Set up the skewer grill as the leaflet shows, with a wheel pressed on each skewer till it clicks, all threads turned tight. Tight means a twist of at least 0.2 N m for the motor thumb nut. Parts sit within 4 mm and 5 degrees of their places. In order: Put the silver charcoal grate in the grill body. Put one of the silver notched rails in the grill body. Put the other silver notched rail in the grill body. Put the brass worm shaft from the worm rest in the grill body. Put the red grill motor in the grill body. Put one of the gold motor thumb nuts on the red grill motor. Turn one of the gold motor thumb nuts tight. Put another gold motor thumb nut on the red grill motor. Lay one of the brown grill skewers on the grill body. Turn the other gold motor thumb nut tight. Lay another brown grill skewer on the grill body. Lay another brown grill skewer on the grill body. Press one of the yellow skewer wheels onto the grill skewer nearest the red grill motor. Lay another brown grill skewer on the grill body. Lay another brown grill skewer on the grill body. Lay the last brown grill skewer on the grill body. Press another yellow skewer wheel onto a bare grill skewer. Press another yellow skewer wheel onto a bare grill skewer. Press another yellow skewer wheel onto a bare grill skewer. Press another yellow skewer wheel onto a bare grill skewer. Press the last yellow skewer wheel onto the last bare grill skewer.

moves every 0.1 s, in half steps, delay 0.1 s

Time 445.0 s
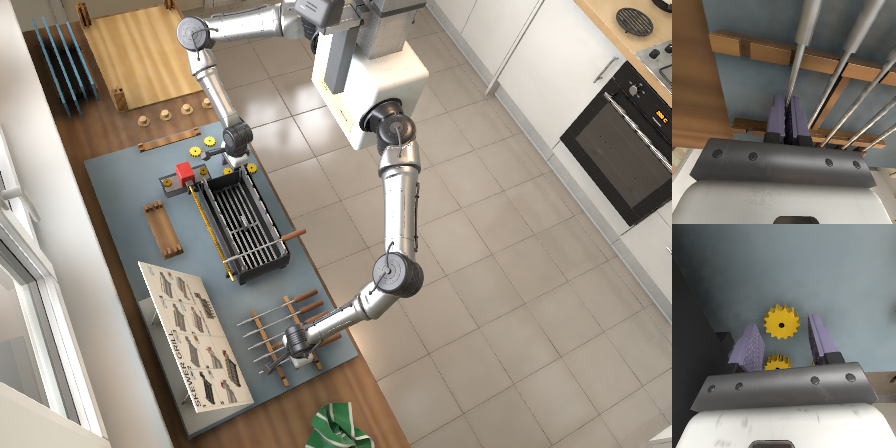C560 R470898516489599493446500584056e439807577 L530896356500600500454500589005e585795382

R497460528498518492500 L482436542e524460496
R497470538498524490500 L473432558
R495482547497530486500 L469434574
R494490551496534484500 L465436581
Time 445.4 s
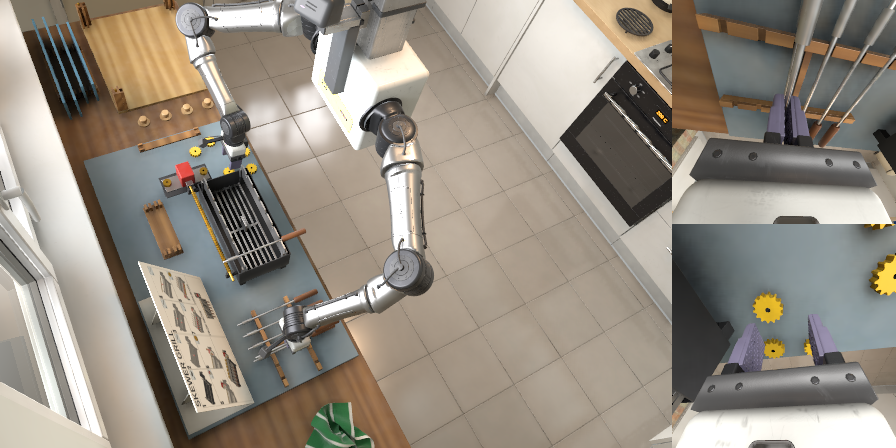C560 R469891521494599492458504590056e438803585 L526884365500600500454500589005e589789381

R493492553496536484500 L463438583
R495494553496536484500 L463438581
R494494551496536484500 L463438581e485478498
R494494551496536484500 L461440584e477478498
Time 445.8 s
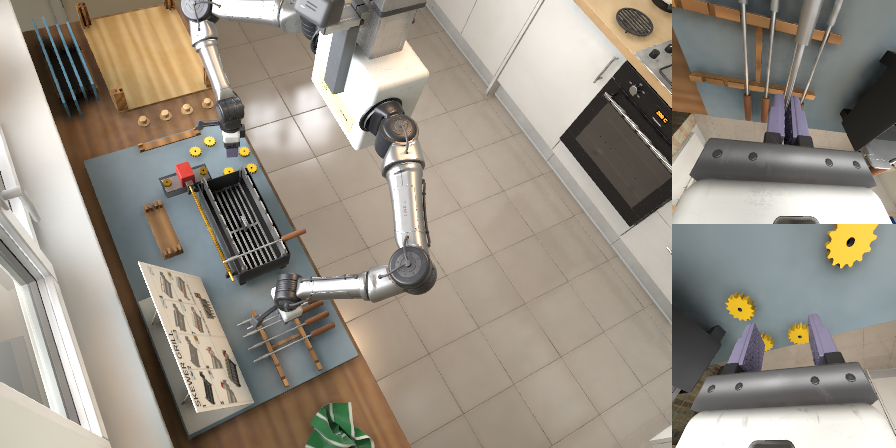C560 R468890532503599490483510598056e440802600 L519871382500600500453500588005e590785381

R494494551497536486500 L460448586e467484498
R495494553497536486500 L460458588e456486499
R495496553496536484500 L459472593
R494496551496536484500 L456482596
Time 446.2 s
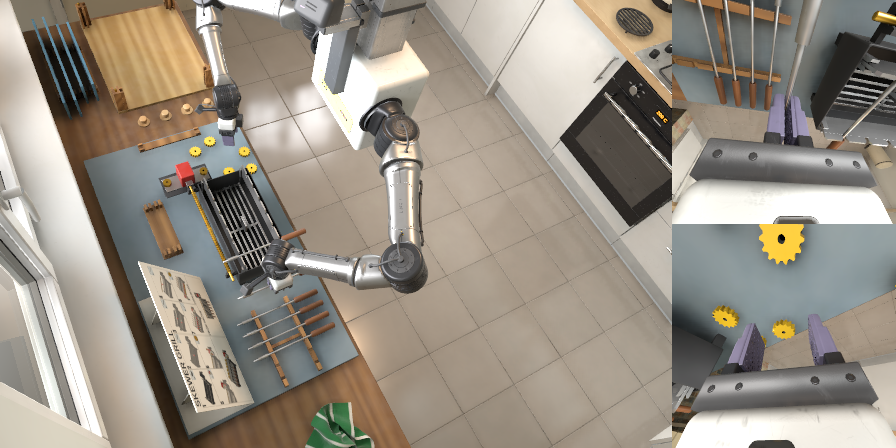C560 R467888544511598485513514598056e447800619 L509860402500600500453500589005e581781381

R492500551496536484500 L454496598
R494502551496534484500 L455502600e414500509
R492506551496534484500e532486554 L457508599
R492506551496536484500e533486548 L458510597
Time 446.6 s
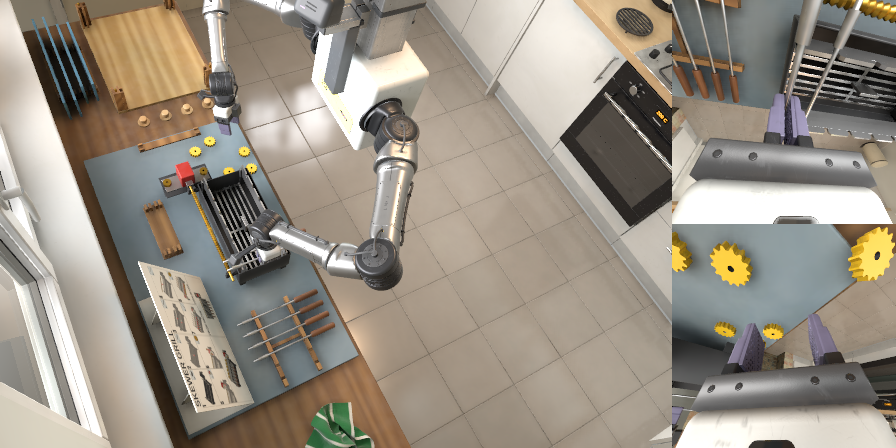C560 R466889554516596479536514592056e452798629 L501860420500600500453500589005e569781382

R492508551497536486500 L462512586
R494512551497536486500 L467514572
R496510549496536484500 L478510551
R494510549496536484500 L487506530
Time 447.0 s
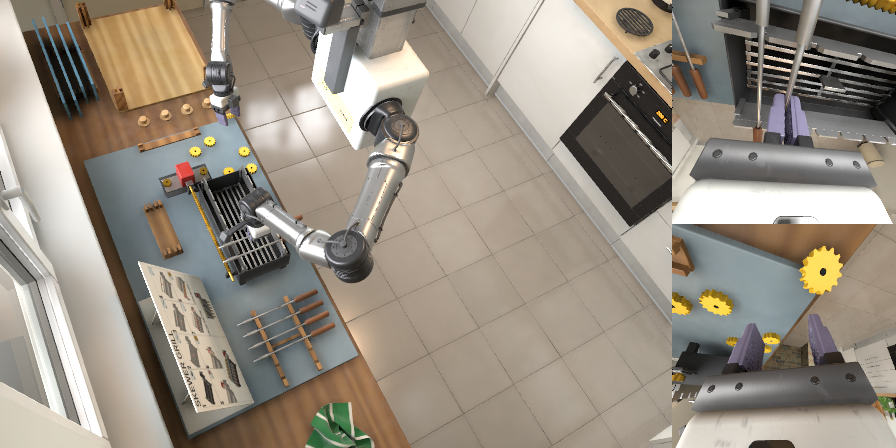C560 R464890564520594472560511580056e459796639 L494863437500600500454500589005e551783387

R492510549496536484500 L495504514
R494510549496534484500
R493512547497534486500 L500500500
R493512545497532486500
